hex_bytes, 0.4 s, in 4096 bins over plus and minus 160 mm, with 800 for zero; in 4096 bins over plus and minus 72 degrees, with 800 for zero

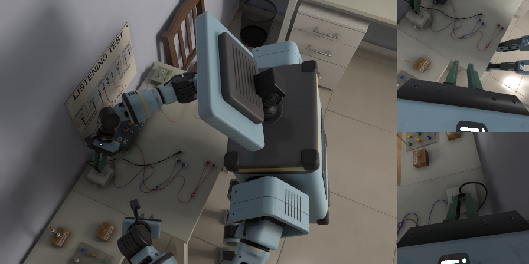R -356 1335 628, -26 76 -60, -92 0 39, 15. L -137 1197 381, 4 81 58, 100 0 -7, 22. Base. Camera 1400, 2 86 51, 100 -2 0

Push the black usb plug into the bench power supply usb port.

7EA800816800800800FFF800800800800800800CDC800800800
